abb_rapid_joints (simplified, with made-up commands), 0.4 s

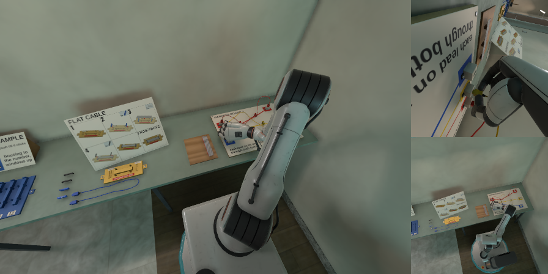R joints 44 40 119 -70 -80 -28, 600 -175 850, 89 0 -45, -1 100 -3, 1, tips 24 51 154, 26 82 157, 9 64 89, -14 62 79, -31 60 72. Torso joints 518. Base. Camera 12 134 1580, 59 -18 -78, -29 -96 0
MoveAbsJ [43.6,39.5,118.6,-70.2,-79.7,-28.2], v10, fine, tool0;
g_MoveTo 1.0;
Set_thumb [24.1,50.6,153.7];
Set_index [25.8,81.9,156.5];
Set_middle [9.4,63.9,88.5];
Set_ring [-14.2,61.6,79.2];
Set_little [-31.5,59.6,71.7];
Set_torso [518.1];
Set_base [0.0,0.0,0.0];

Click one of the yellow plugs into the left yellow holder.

MoveAbsJ [43.9,41.0,117.2,-71.3,-80.9,-27.8], v20, fine, tool0;
g_MoveTo 0.0;
Set_thumb [29.8,73.8,141.4];
Set_index [30.7,57.9,141.5];
Set_middle [9.4,63.9,88.7];
Set_ring [-15.0,61.5,78.4];
Set_little [-30.8,59.4,70.9];
Set_base [0.0,0.1,0.0];
